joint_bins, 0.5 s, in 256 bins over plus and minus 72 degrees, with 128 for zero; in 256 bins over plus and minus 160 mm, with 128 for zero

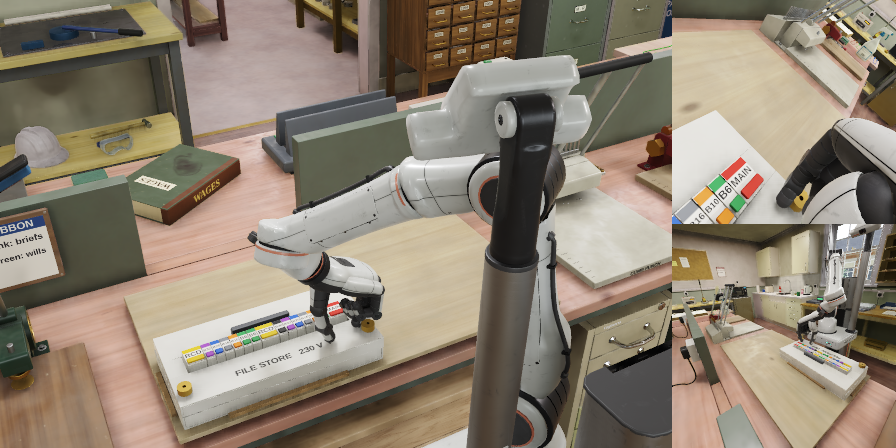R joints -35 1 124 -62 89 102, 443 103 105, 0 0 -100, 21 -98 0, 26, tips 21 32 176, 22 97 178, 9 62 105, -14 57 94, -30 56 84. Torso joints 424. Base. Camera -524 566 1009, 77 -36 -53, -44 -90 -3

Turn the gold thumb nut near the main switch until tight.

131 120 137 128 126 127 54 128 128 128 128 130 128 128 128 128 128 128 128 128 128 128 128 128 128 128
